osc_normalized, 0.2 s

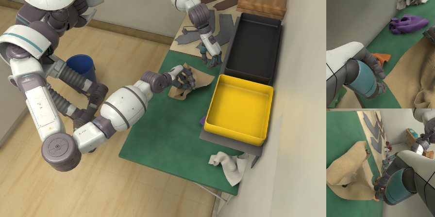R 772 18 896, 66 18 -73, -7 98 18, 0, tips 20 47 154, 31 62 155, 5 60 154. L 821 193 890, -5 1 -100, -91 42 5, 10, tips 21 -43 153, 30 -73 155, 6 -74 154. Base. Camera 931 -805 1918, -19 53 -83, 95 32 -1

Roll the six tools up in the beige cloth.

[-0.048, 0.019, 0.019, 0.024, -0.063, -0.001, 1.00, 0.000, 0.000, 0.000, 0.000, 0.000, 0.000, 0.000, 0.000, 0.000, -0.005, 0.005, 0.023, -0.020, -0.037, 0.000, 0.74, -0.001, 0.009, 0.000, 0.000, -0.007, 0.000, 0.000, -0.009, 0.000, 0.000, 0.000, 0.000]
